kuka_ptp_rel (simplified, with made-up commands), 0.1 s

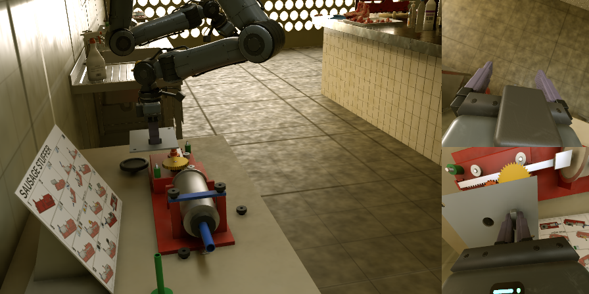R joints 29 31 -133 121 -17 -79 -22, -47 -131 169, 0 0 -100, -27 -96 0, 12. L joints -15 7 0 125 -3 -70 3, 467 275 347, 64 6 -77, -3 -99 -10, 94. Torso joints 726. Base. Camera -415 -1380 643, 40 84 -37, 90 -44 -4

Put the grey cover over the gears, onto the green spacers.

R: PTP_REL {A1 1.85, A2 2.01, A3 0.79, A4 0.11, A5 -1.03, A6 2.42, A7 -0.87}
R: GRIP(0.0)
L: PTP_REL {A1 0.12, A2 -0.09, A3 0.14, A4 -0.05, A5 -0.15, A6 -0.03, A7 -0.04}
